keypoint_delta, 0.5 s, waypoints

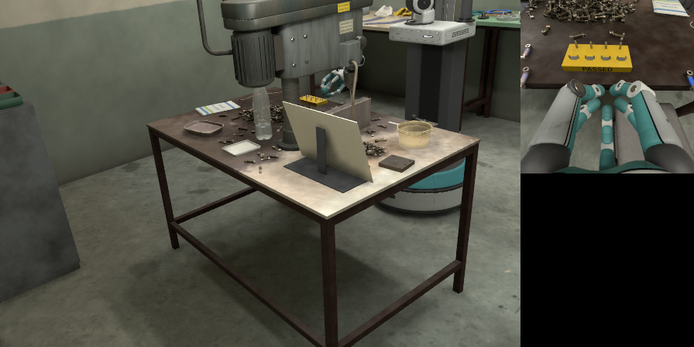R 278 709 2435, -71 49 -50, -4 68 73, 24, tips 0 -20 146, 19 -7 147, 12 16 147, -12 16 146, -19 -6 147. Base. Camera 728, -4 42 91, 100 9 0

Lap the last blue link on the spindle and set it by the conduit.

R386491642505508500506503493t500500500i500500500m500500500r500500500l499500500
